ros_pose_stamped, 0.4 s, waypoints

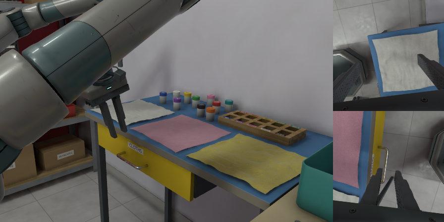R 481 54 817, 25 -1 -97, -97 0 -25, 28. L 619 361 969, 0 0 -100, 100 0 0, 128. Base. Camera 32 -687 1155, 63 72 -30, 76 -65 1
right_pose: {position: {x: 0.4809, y: 0.0539, z: 0.8168}, orientation: {x: -0.702, y: 0.701, z: -0.094, w: 0.087}}
right_gripper: {position: 0.0276}
left_pose: {position: {x: 0.6190, y: 0.3614, z: 0.9688}, orientation: {x: 0.707, y: 0.707, z: -0.002, w: 0.002}}
left_gripper: {position: 0.1280}
base: {forward: 0.0000, left: 0.0000, turn_left: 0.000}

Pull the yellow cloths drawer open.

right_pose: {position: {x: 0.5166, y: 0.0743, z: 0.7080}, orientation: {x: -0.702, y: 0.700, z: -0.092, w: 0.090}}
left_pose: {position: {x: 0.6191, y: 0.3611, z: 0.9687}, orientation: {x: 0.708, y: 0.707, z: -0.002, w: 0.001}}
base: {forward: 0.0002, left: 0.0001, turn_left: 0.000}
